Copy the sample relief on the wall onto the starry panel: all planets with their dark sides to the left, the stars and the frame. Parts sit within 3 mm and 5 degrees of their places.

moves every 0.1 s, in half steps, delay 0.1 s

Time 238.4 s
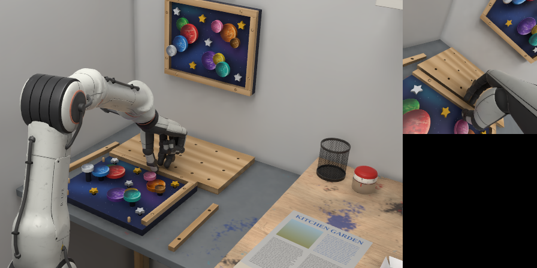C527 R477709606502600499552500585022t521545676i533588677m509589678r486557585l469558577e439608482

R439474514503484500500t500501500i500501500m500499500r500501506
R421468520504474499500t500499500m500500501r500501503
R419470521506466498500t501500500i500499500
R431480517506464498500t500499501
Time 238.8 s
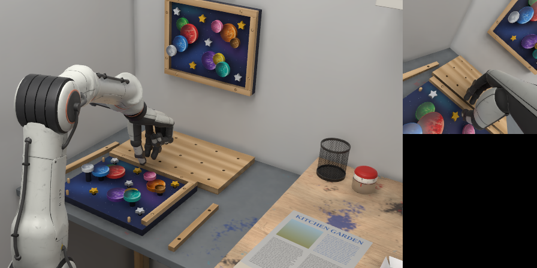C527 R465704610502600501542498591023t521545676i533589678m509588678r486557593l469556584e436608480

R447488511506464501500m500500499
R459494507507464503500
R466498507507462503500
R466498507507462503500
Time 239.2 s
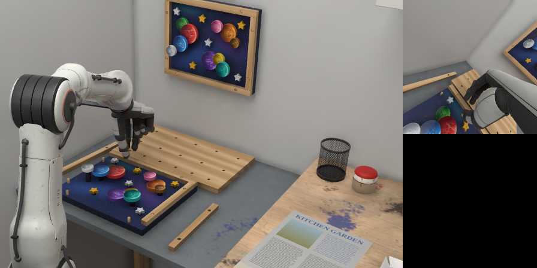C527 R452701613504600506516494599023t521544677i533588678m509589678r486557594l469556584e435607479

R466498507506462505500
R466498507506464505500
R469500508506464505500
R469500508506464505500
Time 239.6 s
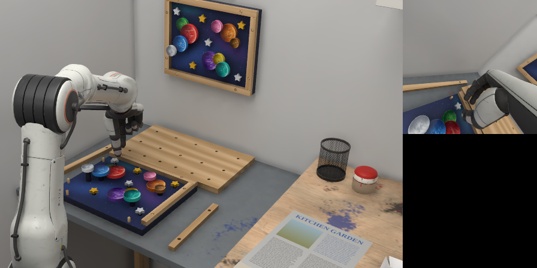C527 R445701616501599510488490599023t521544677i533588678m509589678r486557594l469556584e436608480

R469498508506464505500
R466498507506462505500
R467498509506462505500
R469498508505464507500
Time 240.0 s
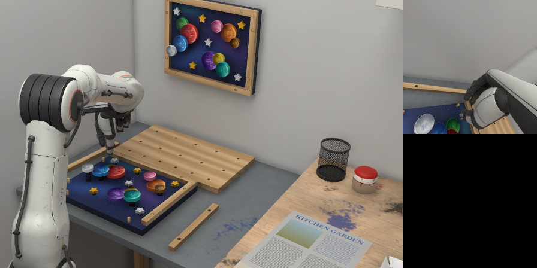C527 R437701618496599514461486591023t521544677i533588678m509589678r486557594l469556584e438609485

R467502509505466507500
R467506509505466507500
R463512510503468508500
R461520511502470506500
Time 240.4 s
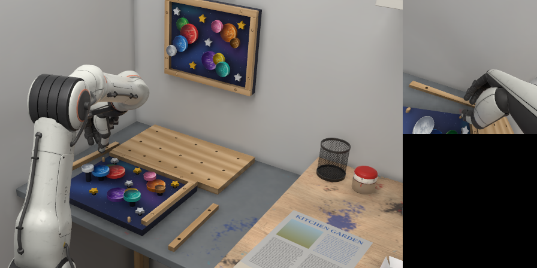C527 R429701620490598515439482577023t521544677i533588678m509589678r486557594l469556584e440612492

R459528512502472506500
R458530510503476505500
R466526507502484503500
R478518504501492504500
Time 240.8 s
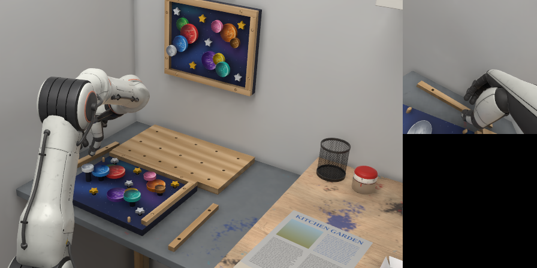C527 R419707623484598514424479562023t521544677i533588678m509589678r486557594l469556584e440617502

R491508501501496502500
R497502500501498502500
hold
hold
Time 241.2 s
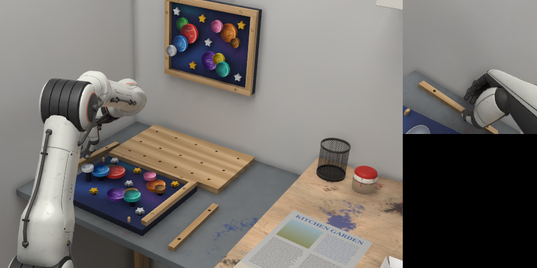C527 R416710624482597514422477558023t521544677i533588678m509589678r486557594l469556584e440619504

hold
hold
R500512497
R499526498
R499532498499500498500
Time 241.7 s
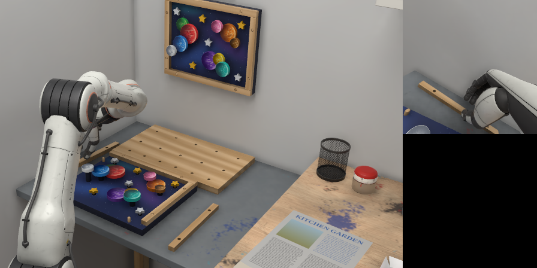C527 R416711624482597514422477558023t521544677i533588678m509589678r486557594l469556584e440619505

R499528498498500497500
R502516496495500493500
R504506495492500489500
R503502493491500487500
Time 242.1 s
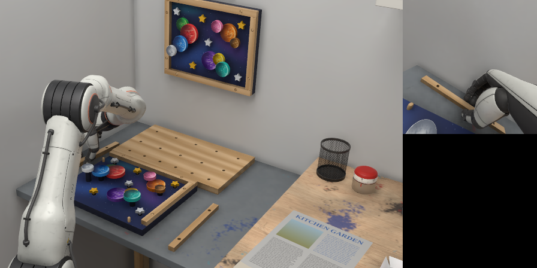C527 R416717624484598511422481559022t521545677i533588678m509589678r486557594l469556584e440621507

R504502495491500487500t500499500
R505502494491500487500
R505502494492500486500t500498500
R504500495493500487500t500496500
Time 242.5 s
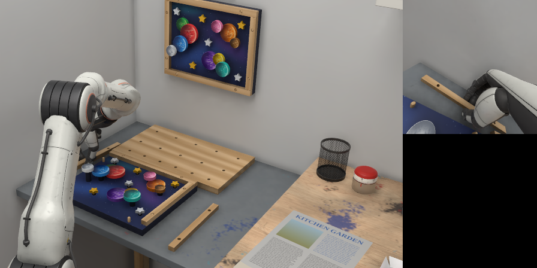C527 R417718623494600504420493560021t521547676i533588678m509589678r486557594l469556584e439621508

R503500498494500492500
hold
hold
Rt500501500
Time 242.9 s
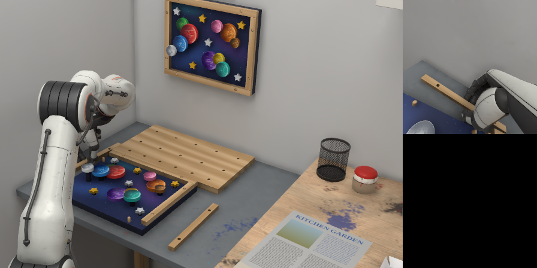C527 R418718622500600500420500560024t521543676i533588678m509589678r486557594l469556584e438622509

Rt501500500
R500500497t501505499i500498499m500498499r500500499l501500499
Rt501510498i499495499m500495499r500500496l501500496
Rt501516496i499492498m499493498
Rt501513496i499493498m499494498r500500496l501501496
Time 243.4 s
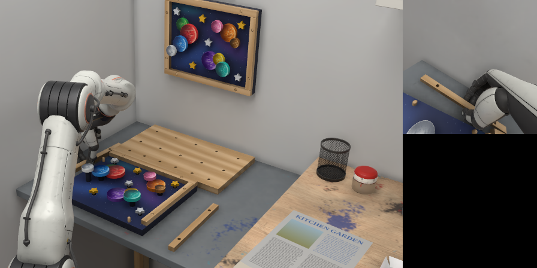C527 R418718622500600500420500560015t522549675i533586677m509586677r486557591l470556582e438622509

Rt501512497i499493498m500494498r500500496l501501496
Rr500500496
Ri499493498m500493498r499501496l500501497
Rt501512496i499492498r499501496l500501497
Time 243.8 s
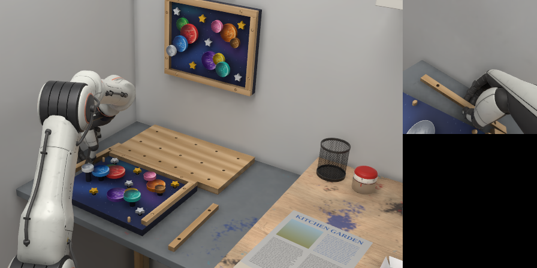C527 R418718622500600500420500560013t522550675i533585677m509585677r486557586l470557577e438622509

Rt501513496r500501496l500501497
R500496497
R500490497r500501497l500501498
R500482497
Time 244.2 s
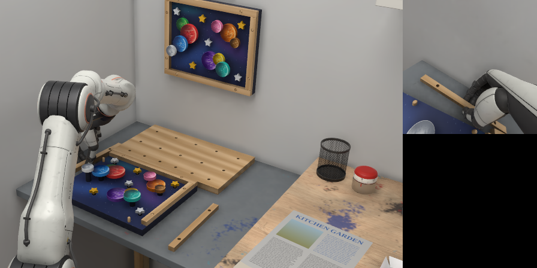C527 R418718622500600500420500560013t522550675i533584678m509585677r486558582l469558574e438622509

R500472497m499493497r499502498l500501498
R500462497500502500500
R500450497500506500500
R503434490500516500500m500493497r500502499
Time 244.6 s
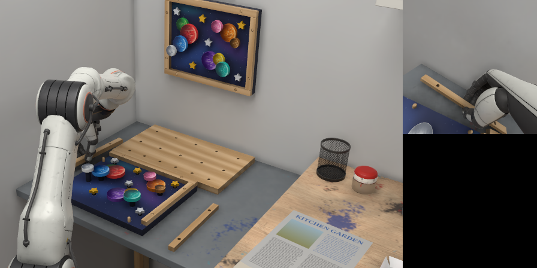C527 R418712622500600500421500561013t522550675i533584678m508585677r486560580l469559572e437621507

R506416481500526500500
R510420469502532499500
R514440458500534497500
R516466450499536498500
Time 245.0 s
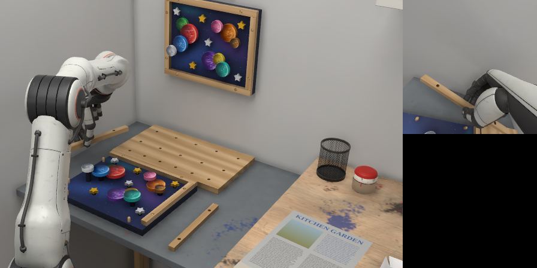C527 R420696617500600500435499576013t522550675i533584678m509585677r486561579l469559572e436614496

R518484446500536500500
R518494443500536500500
R518498443499536498500
R517498441498536497500
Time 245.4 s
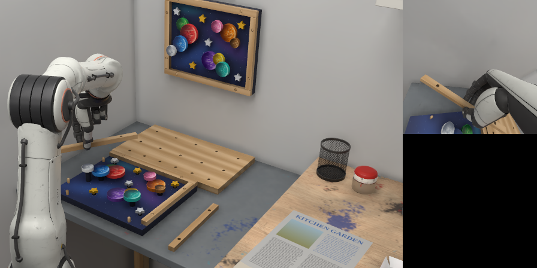C527 R424693606499600500459499591013t522550675i533584678m509585677r486561579l469559572e434607479

R517498441500536497500
R520498442500536497500
R520498442499538498500
R521498443498536497500
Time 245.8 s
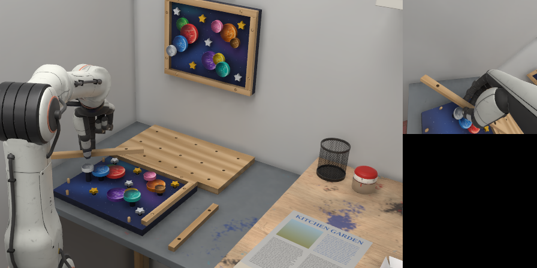C527 R427693594499600501486499599013t522550675i533584678m509585677r486561579l469559572e432604463

R520498442498536497500
R521498443498536497500
R519500444498536497500
R519502444498536497500
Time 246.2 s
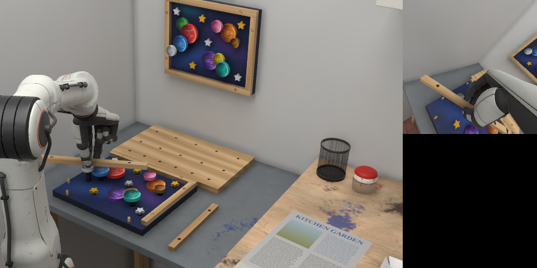C527 R432693580499600501517499599013t522550675i533584678m509585677r486561579l469559572e431605446

R520508442499536498500
R521516443499532498500
R521528443496530498500
R518536446496526498500
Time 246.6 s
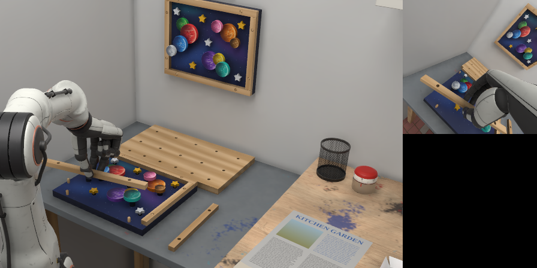C527 R436696570499600502539499592013t522550675i533584678m509585677r486561579l469559572e432606437

R517540451496522498500
R514536461496516498500
R510526473499510498500
R505514487499504498500
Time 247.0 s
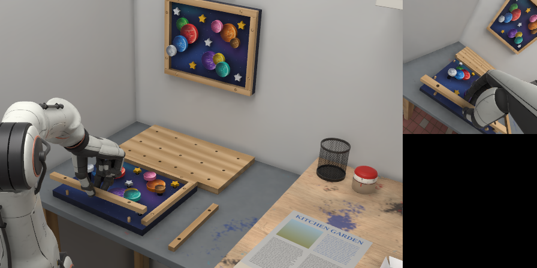C527 R439704560499600501553499585013t522550675i533584678m509585677r486561579l469559572e433608430

R503506493
hold
hold
hold
R500500500498502501500
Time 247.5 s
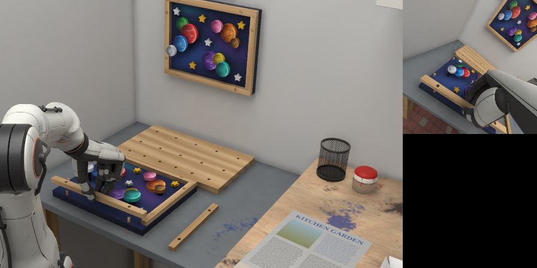C527 R439705559500600500553500585013t522550675i533584678m509585677r486561579l469559572e433608430

R500502500
R499506498501502502500
R499508498501502502500
R500510500
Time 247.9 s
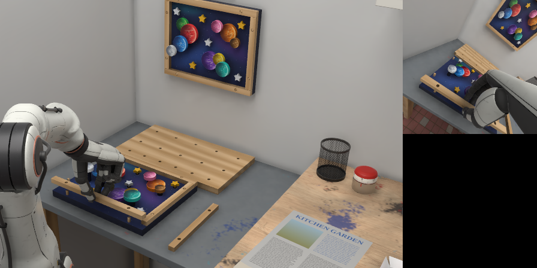C527 R439706559499600500554500584013t522550675i533584678m509585677r486561579l469559572e433607431

R500510500
R502510499
R502508499
R502508499
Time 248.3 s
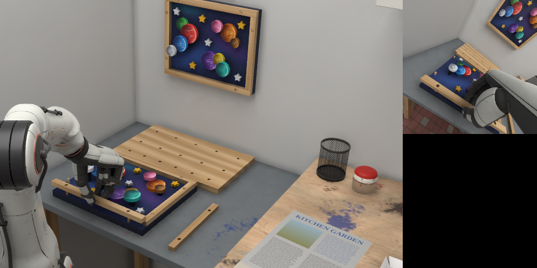C527 R439709559499600500554501584013t522550675i533584678m509585677r486561579l469559572e433607432

hold
R502504499
R502506499
R499508498
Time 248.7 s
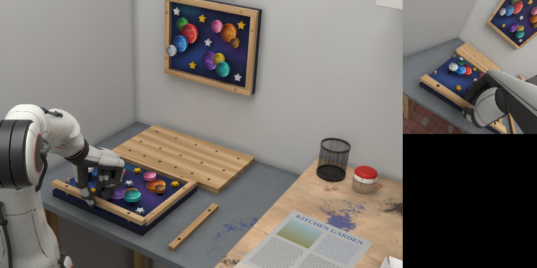C527 R439710559499600500554500584013t522550675i533584678m509585677r486561579l469559572e433607433

R500508500
R500508500
R500508500
R500508500
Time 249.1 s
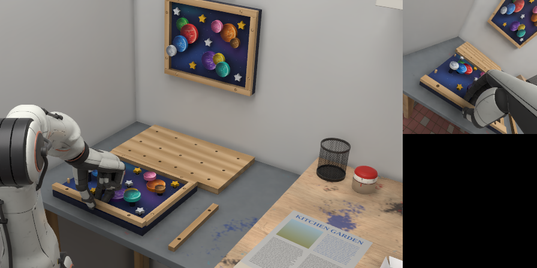C527 R439712559499600500554501584013t522550675i533584678m509585677r486561579l469559572e433607434

R500506500
hold
hold
Rt501510497i499494498m500495497
Rt500503499i500498499m500498499
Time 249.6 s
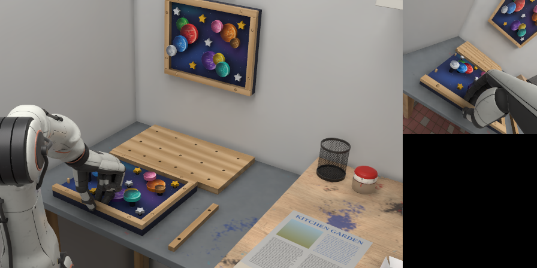C527 R439713559499600500554500584013t522550675i533584678m509585677r486561579l469559572e433607434

R500498500t500499500i500501500m500501500
Rt500499500i500502500m500501500
Rt500499500i500502500m500502500
Rt500498500i500502500m500502500
Rm500502500
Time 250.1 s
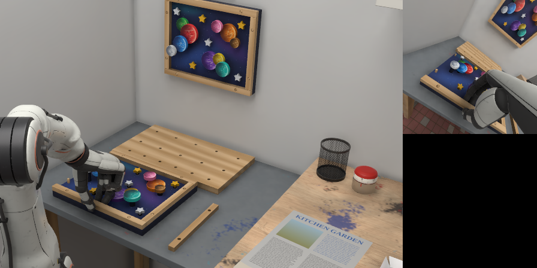C527 R439713559499600500554500584018t521548676i533586677m509587677r486561579l469559572e433607434

Ri500501500r500500501l500500501
Rt500498500i500502500m500501500r500499502l500499502
R500494497t500498501m500501501r500497509l501497507
R500488497t500498501m500501501r500498506l502496507
R500480500t500498501r500496506l501498507
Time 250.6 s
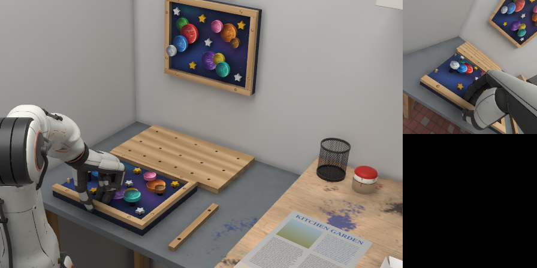C527 R439712559499600500554500584023t521545676i533589678m509589678r486559585l469557577e433607434

R503474500500498500500r500498505l500499505
R518464497500492500500r500498504l500501504
R534458496500484500500t500501500i500499501m500499500r500501505l501500503
R543460494498478501500r500501502
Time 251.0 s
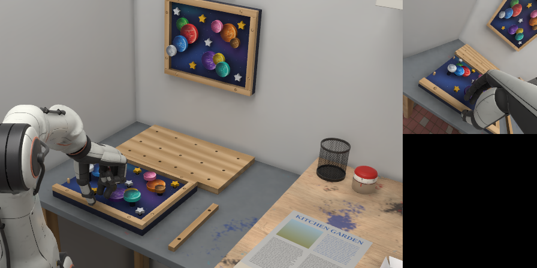C527 R441706559499600500551500586025t521543677i533589678m509589678r486556591l469556583e433608430

R547466493498474501500r500501502
R547472493500472500500
R547480493500472500500
R545486495500474500500
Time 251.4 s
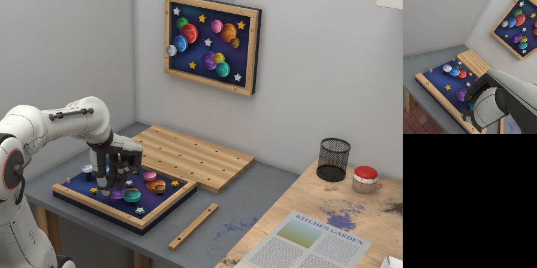C527 R451699557499600500533501594023t521544677i533588679m509589678r486557594l470555584e426609427

R547492493500472500500
R546498492502472499500
R547500493502472499500
R547500493500470500500
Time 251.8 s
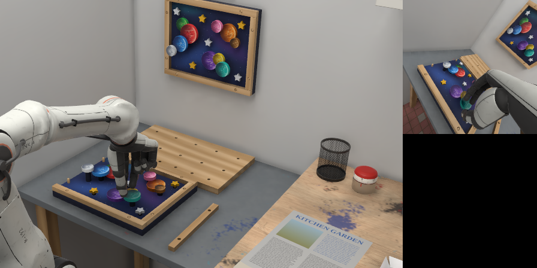C527 R461698556499600500512500599023t521544677i533588679m509589678r486557594l470555585e421608431

R553500494500466500500
R557500494500464500500
R560500491500464500500
R563500492500462500500
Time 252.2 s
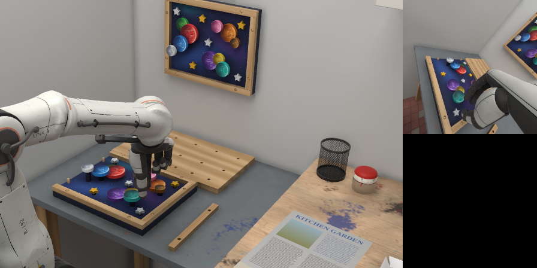C527 R472697555500600500487500599023t521544677i533588679m509589678r486557594l470555585e422606442

R563500492500462500500
R561500493498462501500
R563500492497460500500
R563500492497462500500
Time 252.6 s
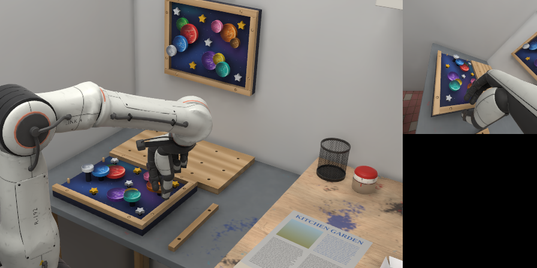C527 R486697554500600501459499591023t521544677i533588679m509589678r486557594l470555585e431604455

R562500490498462501500
R559504493498462501500
R556510492497464500500
R549518492497466500500
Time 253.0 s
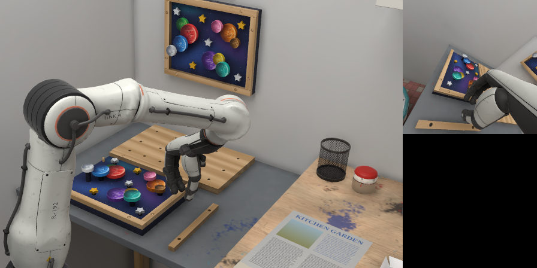C527 R499698552499600501435499576023t521544677i533588679m509589678r486557594l470555585e445606467

R540528494499466498500
R529540496499470498500
R519550496497474500500
R509546496497480500500
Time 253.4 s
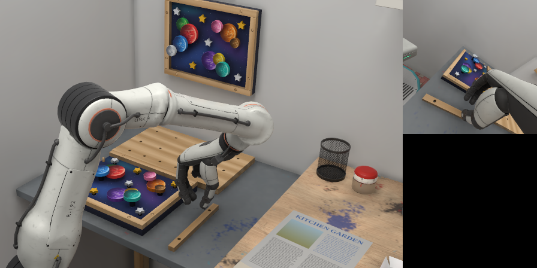C527 R508706551500600501417499556023t521544677i533588679m509589678r486557594l470555585e460611477

R503534498499488498500
R500518497499494498500
R499508498
hold
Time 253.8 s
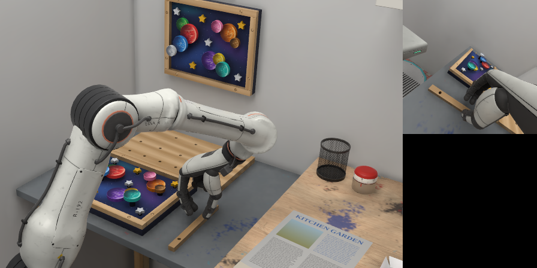C527 R508712551500600500414500551023t521544677i533588679m509589678r486557594l470555585e462613479

hold
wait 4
R496498498
hold
R499498498
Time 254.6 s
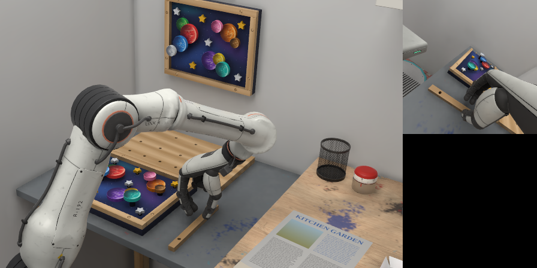C527 R508712551500600500414500551023t521544677i533588679m509589678r486557594l470555585e462613479

hold
R502504499
R504514499
R504522499
R502526499
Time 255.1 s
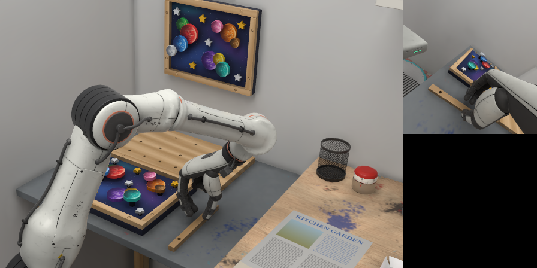C527 R509714551500600500414500551023t521544677i533588679m509589678r486557594l470555585e464614480

R499524498t500503499i500497499m500499499
R499516498t501507499i500496499m500497499r499500498l500500498
R499506498t500502500i500498500m500499500r499500500l499500500
Rt500505499i500497500m500498500r500500498l500500499
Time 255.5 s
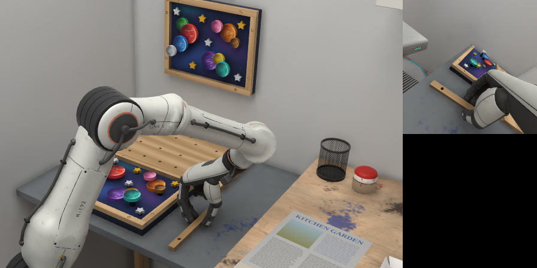C527 R509718551500600499414500551018t521547676i533586678m509587677r486557593l470555584e465614481

Rt500498500i500501500m500500501r500500501l501500501
Ri501500500m500498501l501500501
Rm500495501
Rm500494500
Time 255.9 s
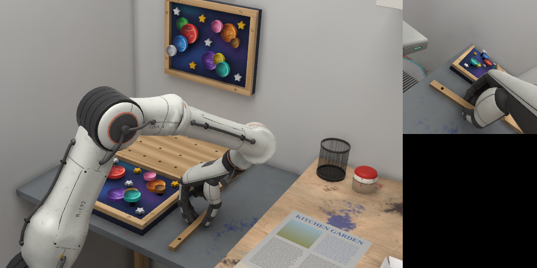C527 R509719551500600500414500551018t521547676i534586678m509586678r486557593l470555584e465614481

Rm500494499
Rt500506499i499496499m500498498r500500499l500500499
Rt501513497i498493498m500496497r500500496l501500496
Rt501519494i498492497m499494496
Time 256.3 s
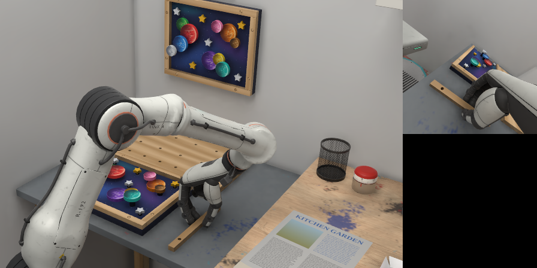C527 R509718551500600500414500551016t522546676i534585678m509582678r486557593l470555585e465614481

Rt501516495m499492497r500500496l501501496
Rt501516495i499492497m499491496r500500496l501501496
R499492498t501515496i499492498r500501496
R499486498r500501496l500501497
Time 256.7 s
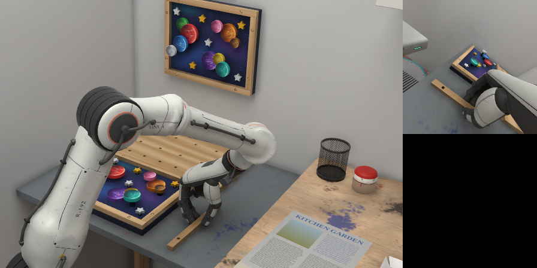C527 R509719551500600500414500551013t521549676i533584677m509583678r486557588l470556579e465614481

R500478500r500501496l500501497
R498472501
R487462507r500501497l500501497
R474450516
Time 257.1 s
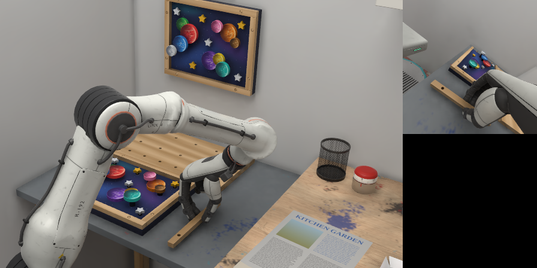C527 R509714551500600500414500551013t521549676i533583678m509582678r486557583l470558575e463614480

R461432525m500492497r499502498l500501498
R448420534
R437420543
R429432548r500502498l500501499
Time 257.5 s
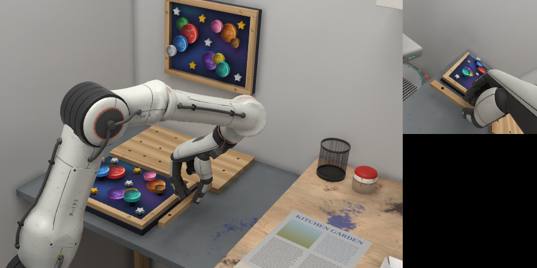C527 R501701557500600500414501551013t521549676i533583678m509583678r486559581l469559573e457611478

R421450554
R416464558501502502500
R411480558
R411492558
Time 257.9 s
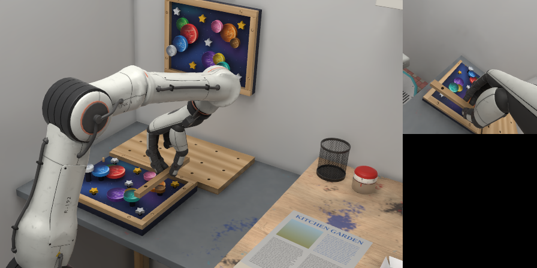C527 R484689569501600499414501552013t521549676i534583678m509583678r486561579l469560572e450609478

R409498562
R409500562
R409500562
R409498562503502500500
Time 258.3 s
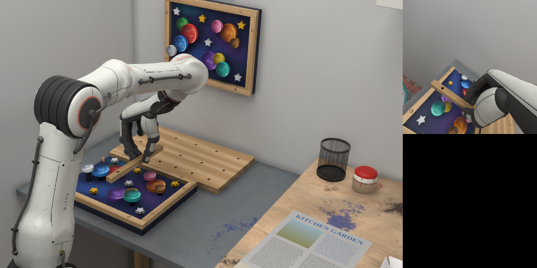C527 R464688582500600498414501552013t521549676i534583678m509583678r486561579l469560572e446609481

R411498561
R411502561
R414506562
R419516558
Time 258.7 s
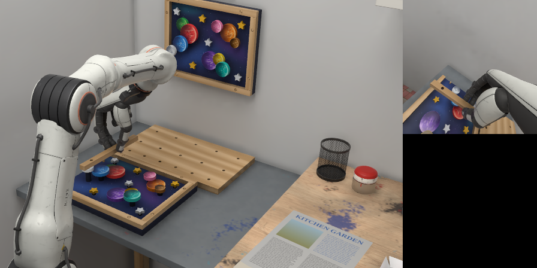C527 R444688596501600498415502552013t521549676i534583678m509583678r486561579l469560572e442610487

R431532547
R444548538502502503500
R464558526
R480558514
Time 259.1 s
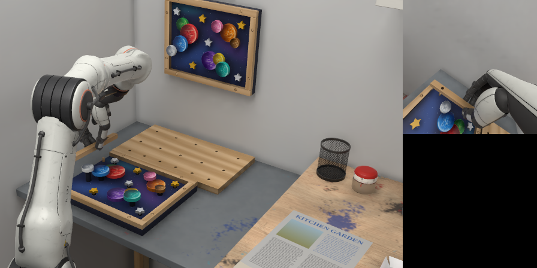C527 R428695607500600497415501553013t521549676i534583678m509583678r486561579l469560572e440614495

R494544502
R502530499
R503514498
hold
